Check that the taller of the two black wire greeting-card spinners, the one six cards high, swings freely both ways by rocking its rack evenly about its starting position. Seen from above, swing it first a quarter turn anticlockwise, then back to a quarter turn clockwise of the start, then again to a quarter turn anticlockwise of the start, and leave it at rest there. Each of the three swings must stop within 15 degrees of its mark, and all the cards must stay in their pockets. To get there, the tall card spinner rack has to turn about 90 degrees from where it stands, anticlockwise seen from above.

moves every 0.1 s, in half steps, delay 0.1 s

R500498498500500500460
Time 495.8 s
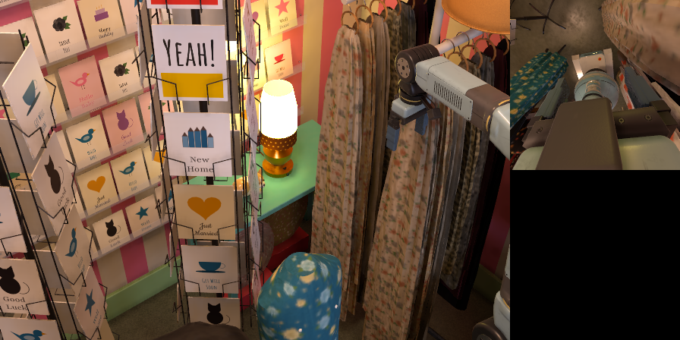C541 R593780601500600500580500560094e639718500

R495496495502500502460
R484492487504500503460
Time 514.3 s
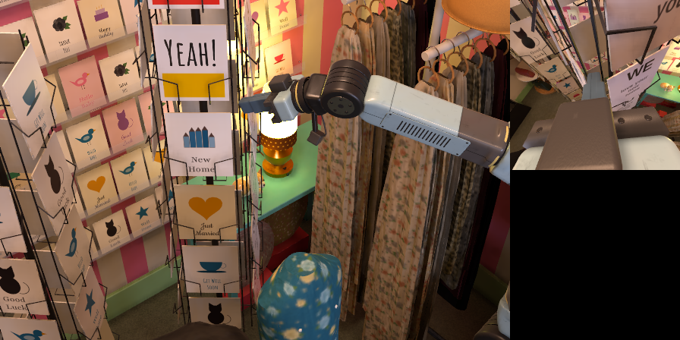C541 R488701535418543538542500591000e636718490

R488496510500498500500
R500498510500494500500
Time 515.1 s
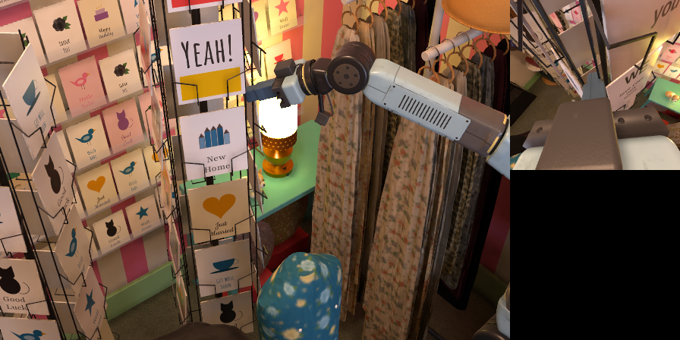C541 R493702549412543519521500598000e636718493

R502496586500462500500
R488496585500462500500
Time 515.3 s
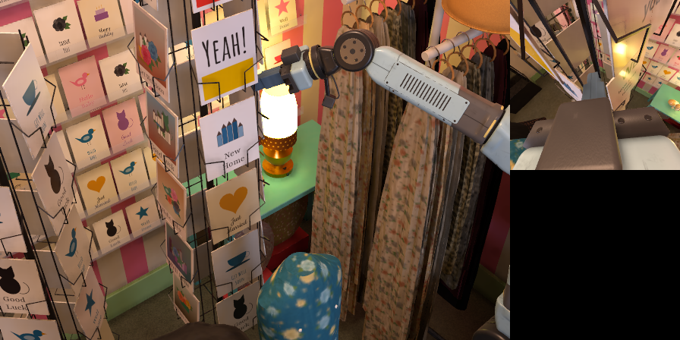C541 R494701558410542507508500600000e632719500

R478498577500466500500
R475498560500472500500
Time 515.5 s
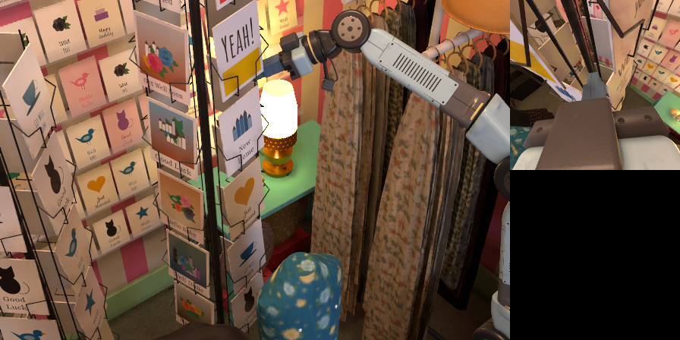C541 R492701567410543495494500600000e625721511

R477498540500480502500
R485498523500488502500
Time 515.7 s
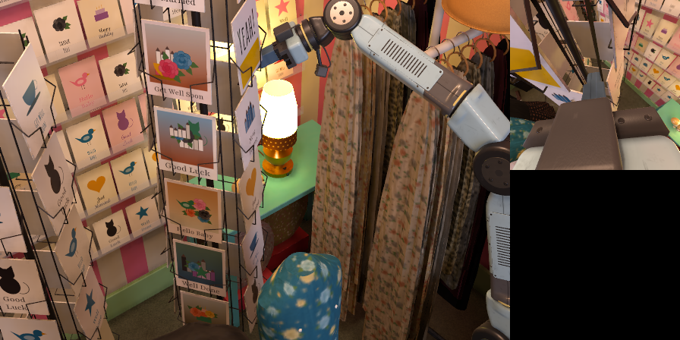C541 R490701573411543486485500599000e619724519

R490498510500494500500
hold
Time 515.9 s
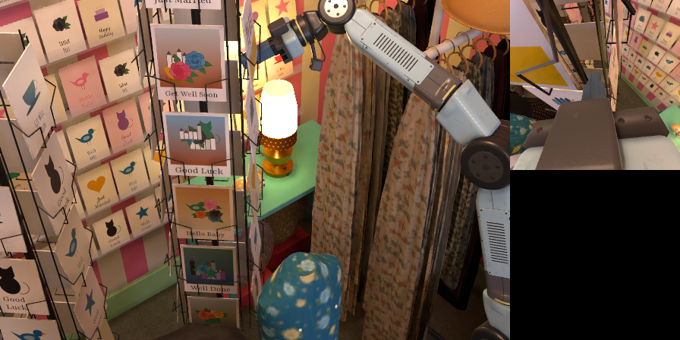C541 R488702575411542483481500598000e617725522

hold
hold
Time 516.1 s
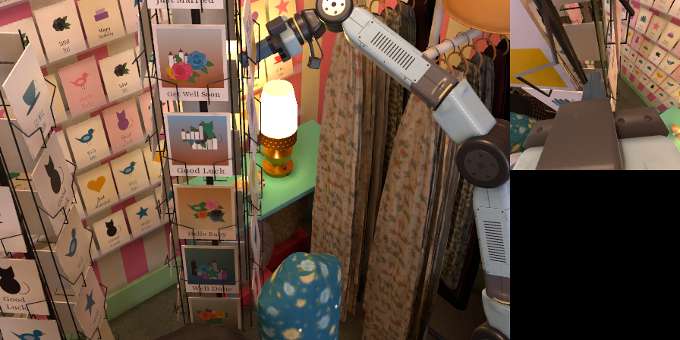C541 R488701575411543483481500598000e617725522

hold
hold
R501496496
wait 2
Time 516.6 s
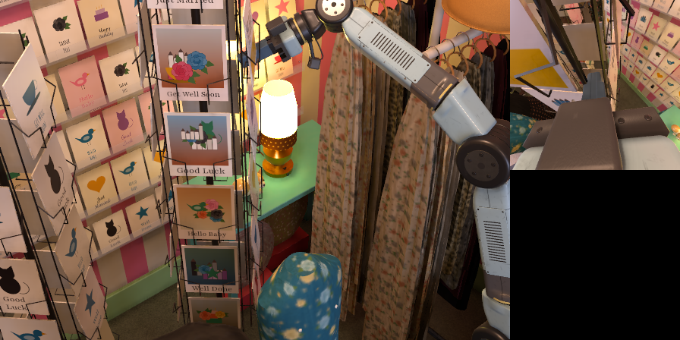C541 R488701575411543483481500598000e617725522

hold
hold
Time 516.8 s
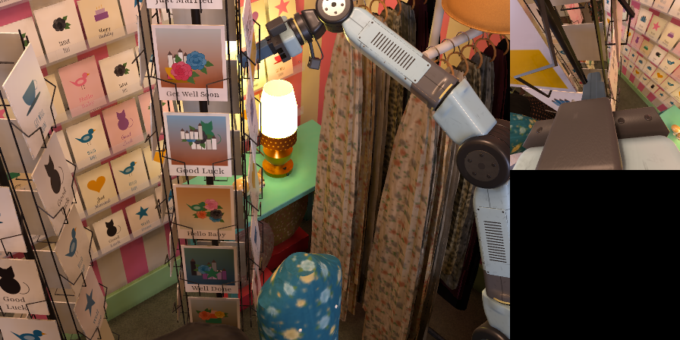C541 R488701575411543483481500598000e617725522

R510496500
R520496502
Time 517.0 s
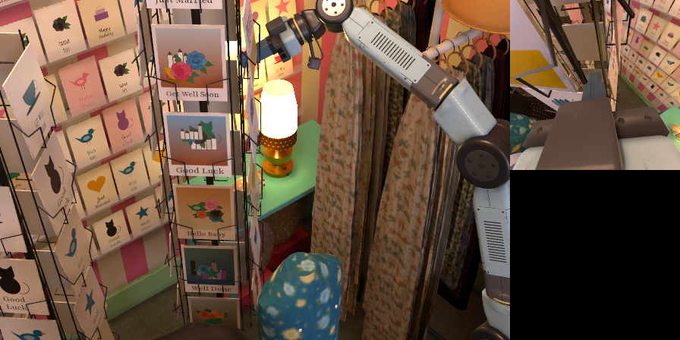C541 R488701575411543483481500598000e618725522

R538496506
R549498508
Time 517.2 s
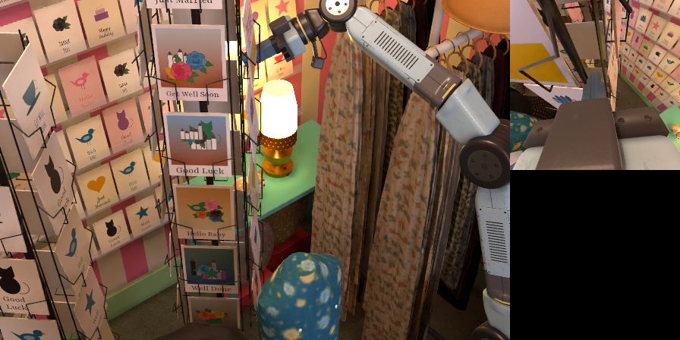C541 R491701576411543483481500598000e620724521

R565496512
R569498510500498500540
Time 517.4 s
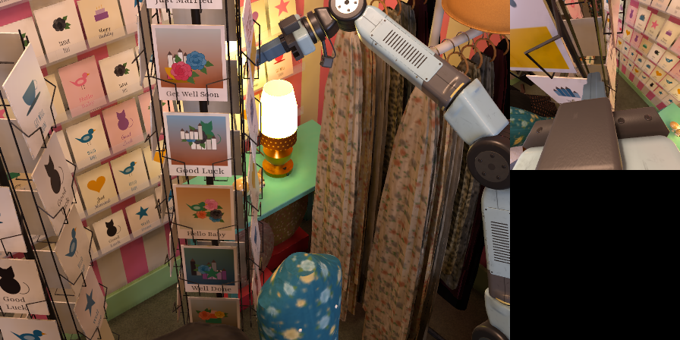C541 R498701577411542483481500598000e624723518

R578496500500498500540
R580496488500500500540
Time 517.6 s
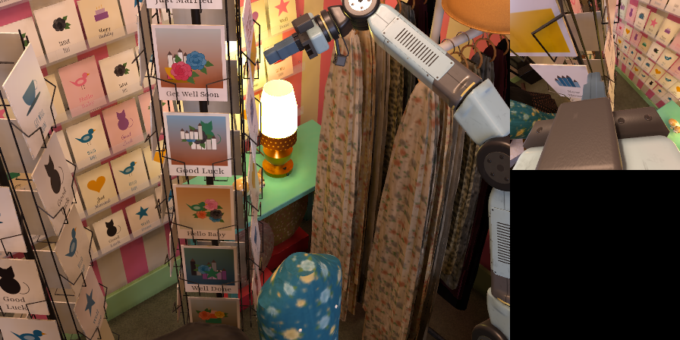C541 R506701578411542482480500598000e628721514

R577496481500500500540
R569498484500500498540
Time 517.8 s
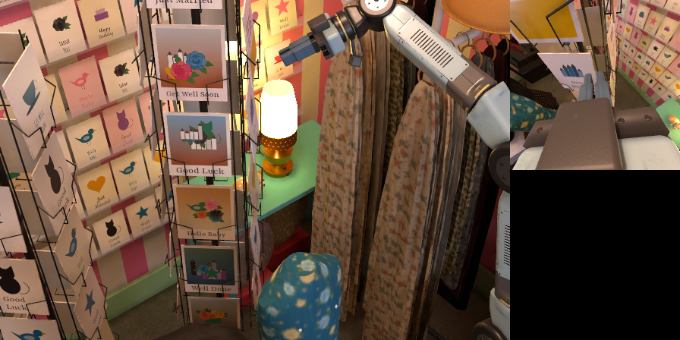C541 R515701576411542482480500598016e633719508

R558498488500500498540
R549498490500500500540
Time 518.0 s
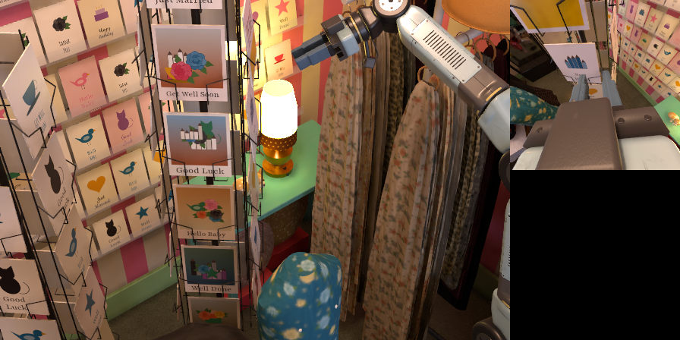C541 R521701574411542482481500598034e636719503

R534498493500500500540
R524498495500500500540
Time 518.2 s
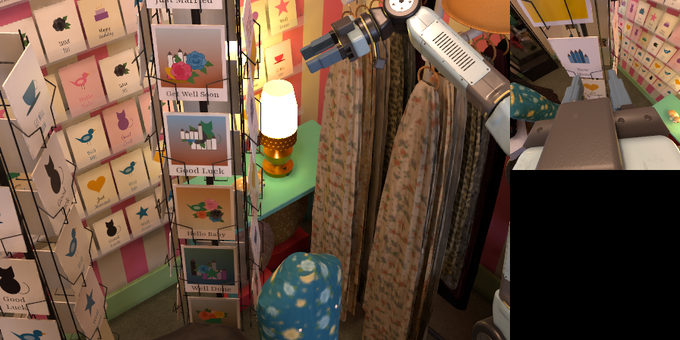C541 R525701574411542482481500598052e637718500

R511498496500500500540
R504498499500500498533
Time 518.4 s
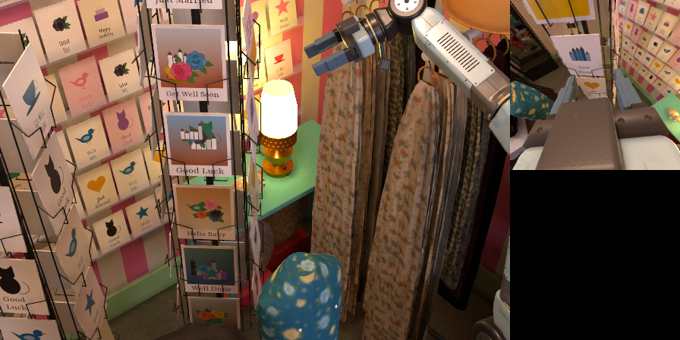C541 R527701574411542483481500598070e638718499

hold
hold
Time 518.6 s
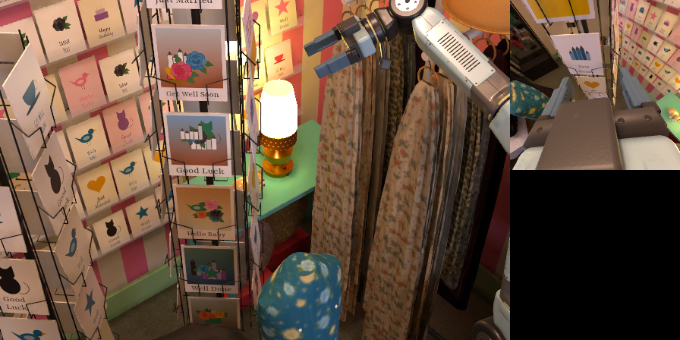C541 R527701574411543483481500598088e638718500

hold
hold
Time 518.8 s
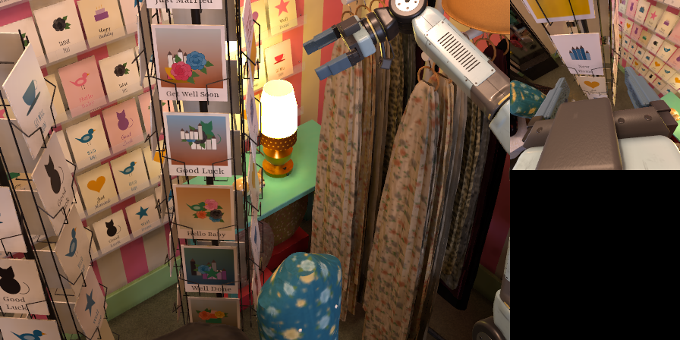C541 R527701574411543483481500598094e638718500

hold
hold
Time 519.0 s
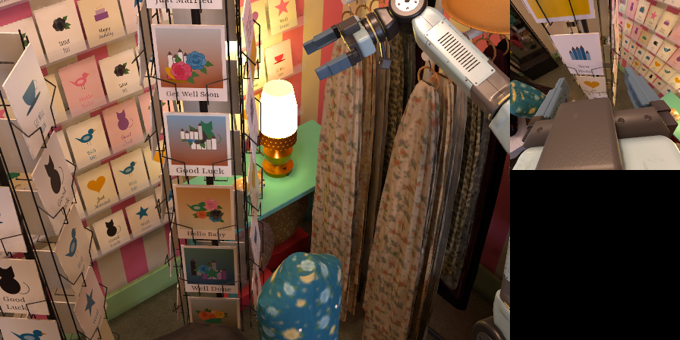C541 R527701573411543483481500598094e638718500

hold
hold
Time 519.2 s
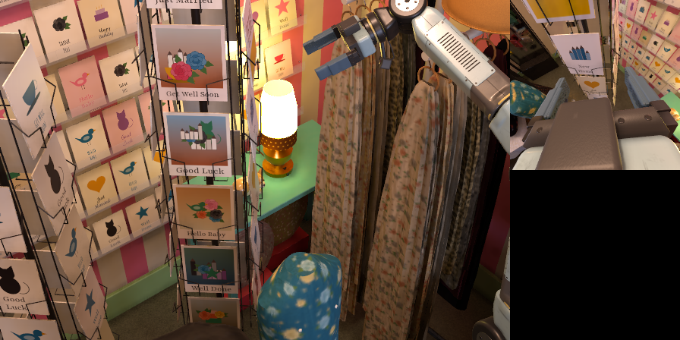C541 R527701573411543483481500598094e638718500

hold
hold
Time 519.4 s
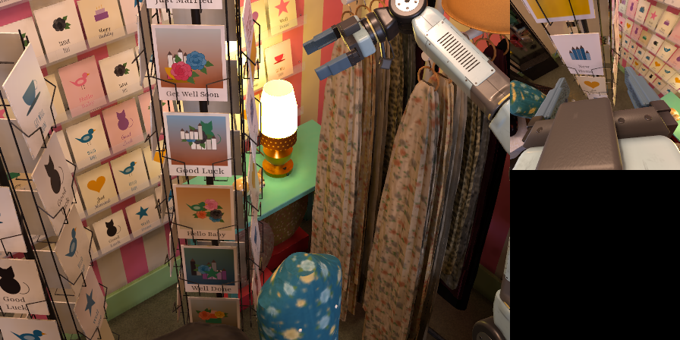C541 R527701573411543483481500598094e638718500

hold
hold
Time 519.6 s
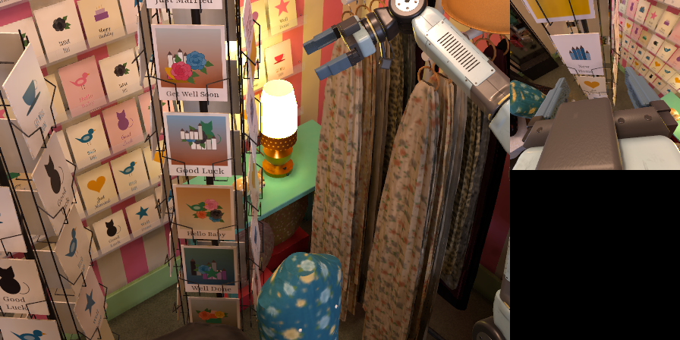C541 R527701574411543483481500598094e638718500

done
